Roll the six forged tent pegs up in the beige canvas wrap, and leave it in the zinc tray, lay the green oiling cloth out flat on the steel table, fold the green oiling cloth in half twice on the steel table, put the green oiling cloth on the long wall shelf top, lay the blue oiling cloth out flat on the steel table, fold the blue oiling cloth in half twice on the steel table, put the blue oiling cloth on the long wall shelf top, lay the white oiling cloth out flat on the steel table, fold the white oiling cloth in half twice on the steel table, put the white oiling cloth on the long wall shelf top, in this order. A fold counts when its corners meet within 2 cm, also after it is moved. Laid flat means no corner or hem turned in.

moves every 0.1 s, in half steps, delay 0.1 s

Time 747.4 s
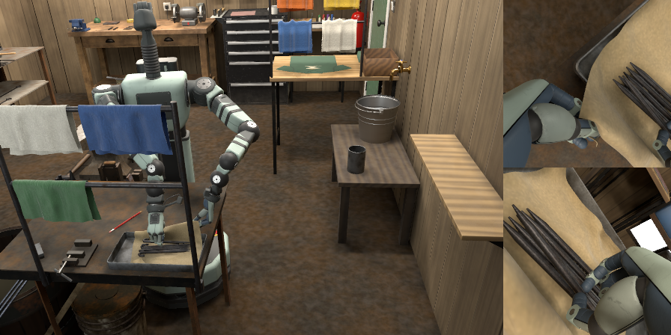C528 R408744564500600501501501400000t516530591i516546592m505537553r492536547e367657630 L434735580411540478456412519000t512461605i519456606m503462604r489462602e489677655

hold
hold
R495496503
hold
hold
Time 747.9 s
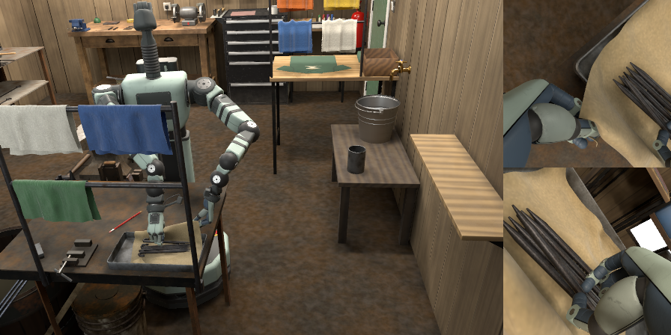C528 R408744564500600501501501400000t516530591i516546592m505537553r492536547e367657630 L434735580411540478456412519000t512461605i519456606m503462604r489462602e489677655

hold
hold
hold
Rt500502499i501498498
Rt500499500i500499500
Ri500501500
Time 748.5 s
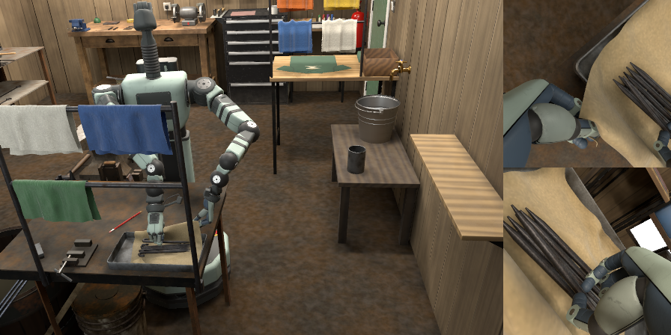C528 R408744564500600500501500400000t516529591i516546591m505537553r492536547e367656630 L434735580411540478456412519000t512461605i519456606m503462604r489462602e489677655

Rt500499500
Rt499498500i499504500m500499503r500499503
Rt499500500m500500505r500499504
Ri499503500m500500505r500500506
Rm500500503r500499505
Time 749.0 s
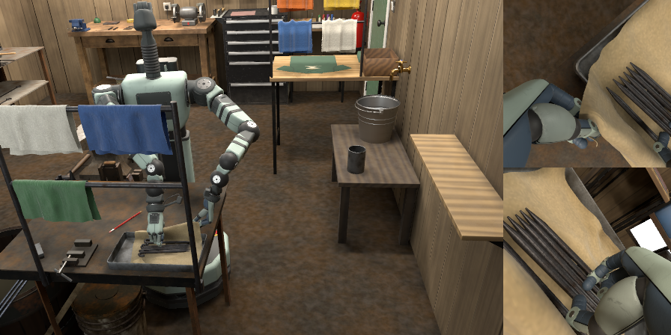C528 R408744564500600500501500400003t515528591i515550591m505537557r492535550e367656630 L434735580411540478456412519000t512461605i519456606m503462604r489462602e489677655

Rt500498500i500503500m500500502r500499504
Rm500500502r500499503
Rm500500502
Rm500500503
Rt499498500i499501500
R498494504
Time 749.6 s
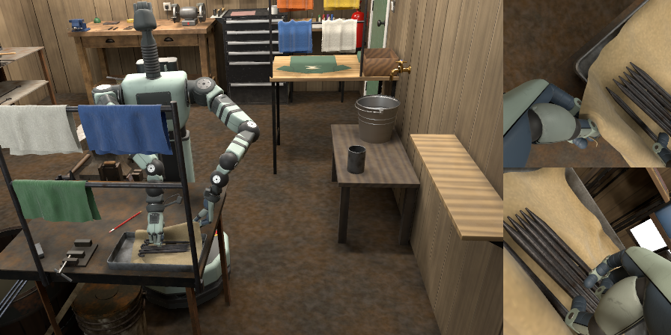C528 R408744564500600500501500400006t515526591i515553592m505537561r492534555e367656630 L434735580411540478456412519000t512461605i519456606m503462604r489462602e489677655

R497484502i500501500
R495468503t500499500i500501500
R493460504497500499500t500499500
R491460508493500499500
R487464514488500500500t500499500i500501500
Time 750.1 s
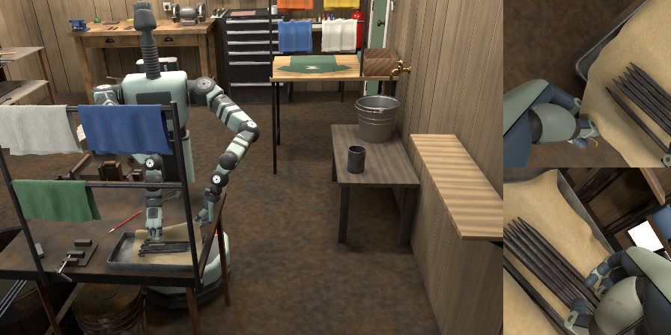C528 R407737564500600498501498400009t514524591i515555592m505537562r492534556e364649628 L434735580411540478456412519000t512461605i519456606m503462604r489462602e489677655

R484466528484500500500
R478468542482498501500
R472468557481498499500e468460493
R472470564481498499500t500499500
R472474564484500500500
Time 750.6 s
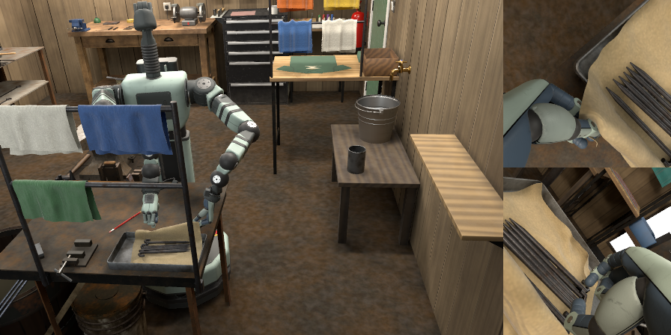C528 R402729574500599483502483401010t514524591i515555592m505537562r492534556e358639627 L434735580411540478456412519000t512461605i519456606m503462604r489462602e489677655

R475482553487500501500
R482488538491500500500
R489494522496500500500
hold
hold
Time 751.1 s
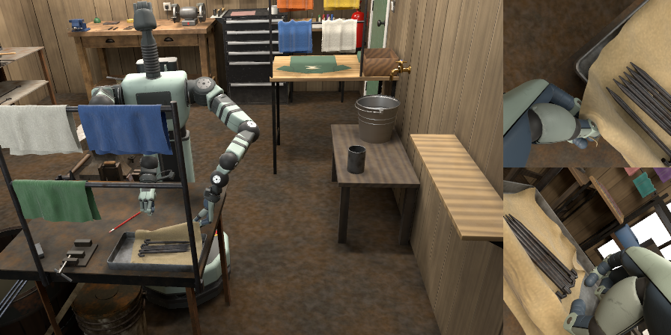C528 R398725583501597474503474403011t514523591i515555592m505537562r492534556e356634627 L434735580411540478456412519000t512461605i519456606m503462604r489462602e489677655

hold
hold
hold
R498500504
hold
R499500503
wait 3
Rt500498503i499504504m500500503r500500501
Rt500489511i499514512m499501518r500499511
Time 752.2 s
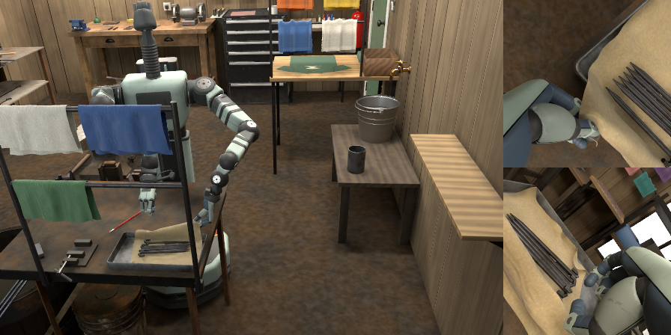C528 R398726584500597474502474403011t514523591i515556592m505537562r492534556e356634627 L434735580411540478456412519000t512461605i519456606m503462604r489462602e489677655

Rt500477513i501526512m498519535r498511534
Rt500472509i502525507m498546537r497537544
Rt499478502i504518501m499545523r497551533
Rm500530508r500543512
Rt499495499m500516500r501523500
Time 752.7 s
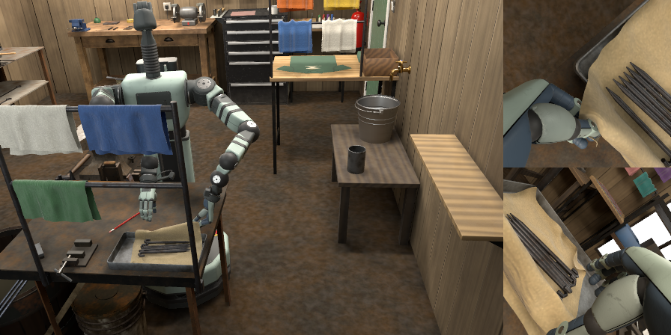C528 R398726584500597474502474403079t514492604i517588604m503579606r489574604e356634627 L434735580411540478456412519000t512461605i519456606m503462604r489462602e489677655

Rm500508499r501511498
Rr500505499
Rr500502499
R498500504499498498500
R498500505497496499500t500502500i501500500m500498500r500499500 L498496501
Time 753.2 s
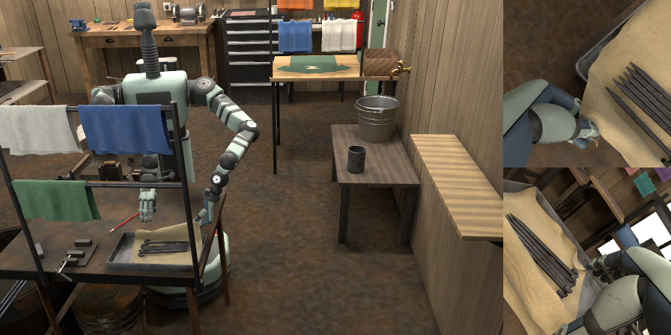C528 R398726584501597474503474403081t513489603i518588605m503590605r490590602e356634627 L434735580411540478456412519000t512461605i519456606m503462604r489462602e489677655

R498500508495492498500t500504501i500498501 L498492501
R499502510494490497500t500503501m500497500r500497500 L498490501
R500504512494488497500 L501490502
R502506512491486496500t500502501r500499500 L500490500
R502506512491484496500t500503501r500498500 L500488500
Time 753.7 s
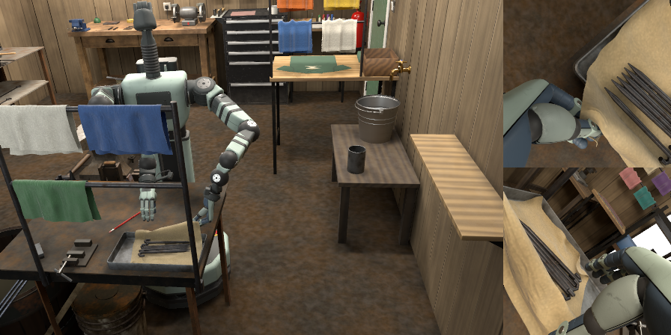C528 R399727586506595469512468406081t513493604i518585605m503586605r490587602e355634627 L434734579411540478456412519000t512461605i519456606m503462604r489462602e489676655

R502506512491484496500t500510502i500496501m500497500r500496500 L498488501
R501506511491486496500t500502500i500498500r500497500 L500486500
R503510510493486495500t500502500m500499500r500498500 L499486498
R508512509492488493500t500511501i500494501m500496500 L499486498
R510512510489490493500t500499499i500499499m500497500r500498500 L499486498
